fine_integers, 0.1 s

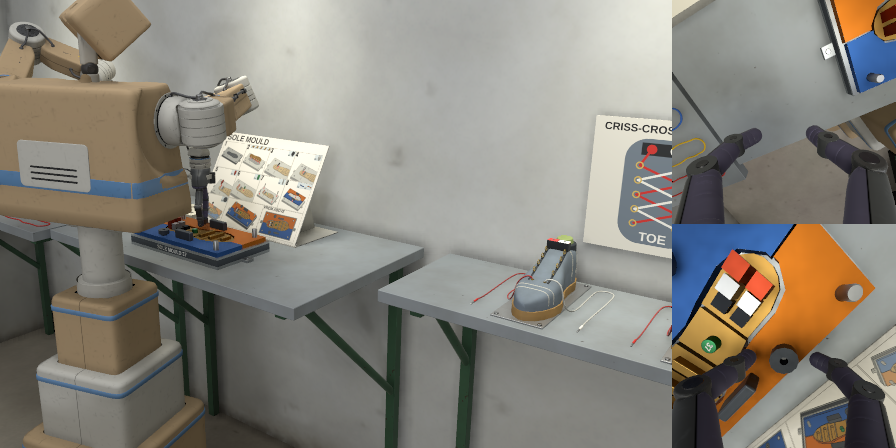R 398 -26 59, 0 0 -100, 93 38 0, 55, tips 0 -37 146, 0 34 147. L 349 240 161, 0 0 -100, -63 -78 0, 45, tips 0 31 146, 0 -31 146. Base. Camera -1235 -1091 593, 89 36 -28, 37 -93 0
39807,-2646,5949,-17516,-26054,54,5474,0,-3699,14604,0,3436,14652,34938,23970,16116,29611,-10458,16,4507,0,3099,14618,0,-3068,14630,0,0,0

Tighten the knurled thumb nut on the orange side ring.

39789,-2661,5943,-17500,-26070,64,5889,0,-3808,14610,0,3790,14636,34939,23968,16122,29622,-10463,15,4528,0,3145,14574,0,-3135,14631,-9,9,4
